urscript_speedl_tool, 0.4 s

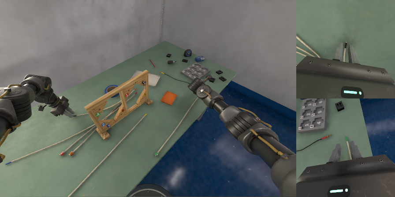R 370 650 623, 48 71 52, 74 0 -68, 32. L -494 697 454, 26 97 3, -10 0 100, 18. Base. Head 0 50. Camera 725, 0 77 64, 100 0 0

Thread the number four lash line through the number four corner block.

speedl(in_tool([0.000, 0.000, 0.000, 0.00, 0.00, 0.00]), a=5) # right
rq_move(181) # right
speedl(in_tool([-0.012, 0.002, 0.004, 0.01, -0.03, 0.00]), a=5) # left
rq_move(195) # left
set_base([0.000, 0.000, 0.000])
set_head([0.00, 0.00])
